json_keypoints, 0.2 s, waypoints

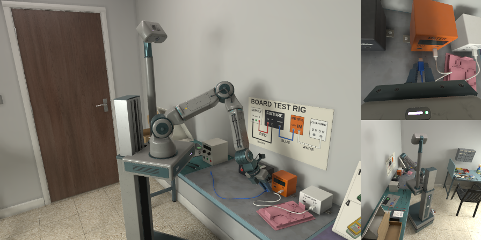R 609 63 38, 50 26 -82, 78 -55 30, 16. Base. Camera 647 -1090 701, -39 89 -26, 92 39 -4
{"arm": {"points": [548.6, 31.6, 136.4, 595.0, 73.2, 32.3, 623.0, 53.2, 43.1]}, "base": [0.0, 0.0, 0.000]}

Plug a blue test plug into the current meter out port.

{"arm": {"points": [535.4, 40.9, 128.5, 597.8, 71.3, 29.6, 618.7, 56.4, 42.4]}, "base": [-0.1, 0.0, 0.000]}
